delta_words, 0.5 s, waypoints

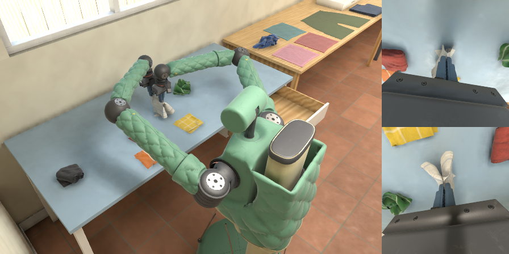R -188 1100 1507, -9 99 9, -70 0 -72, 2. L -254 1100 1572, 10 99 -10, 70 0 71, 2. Base. Camera 2031, -1 66 75, 100 1 0

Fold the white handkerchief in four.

R left 27 up 14 near 54 ccw 1 close 2 L left 24 up 16 near 52 ccw 1 close 2 B500500500
